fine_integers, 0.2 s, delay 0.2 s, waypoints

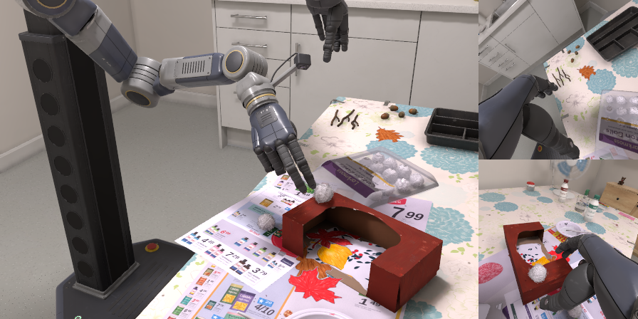R 594 -175 868, 47 4 -88, 40 -90 17, 81, tips 15 -1 125, 24 95 126, 7 95 125, -10 41 66, -21 39 60. L 562 89 1021, 6 -6 -100, 3 -100 6, 96, tips 15 12 123, 21 -106 124, 4 -106 125, -13 -107 122, -28 -104 102. Camera 851 -912 1297, -41 79 -45, 89 45 -3
59366,-17526,86808,29012,6754,7371,8113,1500,-120,12452,2411,9511,12581,678,9476,12544,-965,4057,6590,-2120,3935,5962,56162,8910,102053,30762,478,980,9600,1503,1197,12309,2111,-10566,12424,398,-10620,12530,-1255,-10689,12155,-2815,-10437,10222

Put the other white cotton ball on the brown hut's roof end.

52116,-19402,85194,28926,6896,7359,8390,1506,-293,12434,2405,9612,12568,672,9599,12532,-967,4056,6543,-2153,3941,5798,56134,8888,102035,30763,469,1003,9600,1503,1197,12309,2111,-10566,12424,398,-10620,12530,-1255,-10689,12155,-2814,-10437,10222
